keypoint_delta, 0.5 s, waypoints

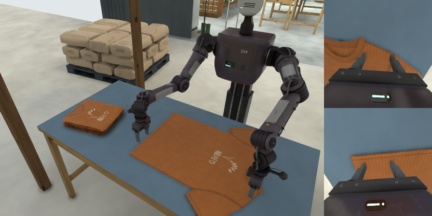R -125 890 1000, 0 100 0, 57 0 82, 70. L 404 889 634, 0 100 0, -57 0 -82, 70. Base. Camera 962, -1 57 82, 100 1 0

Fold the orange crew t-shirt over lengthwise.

R509558506497500500496501500 L497560510 B500500500
